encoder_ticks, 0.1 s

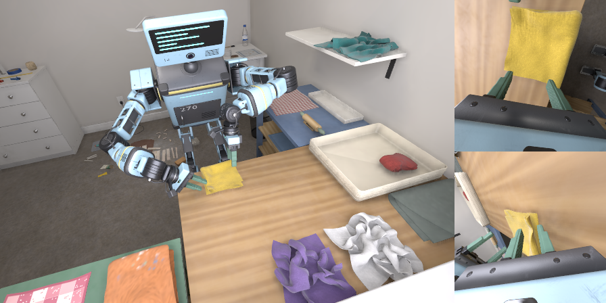R joints 102 33 -66 79 107 -66 33, 610 -77 799, 0 74 -67, 2 -67 -74, 29. L joints 138 28 -103 105 87 -72 -13, 544 75 837, 24 -10 -96, -97 1 -25, 70. Torso joints 283. Base. Camera 1276 -78 1488, -77 14 -63, 25 97 -8
3207,2423,1297,2948,3264,1294,2427,29,3618,2365,878,3242,3037,1231,1897,70,283,0,0,2048

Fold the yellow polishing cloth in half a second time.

3204,2425,1297,2949,3264,1299,2438,29,3618,2365,878,3241,3038,1231,1896,70,283,0,0,2048
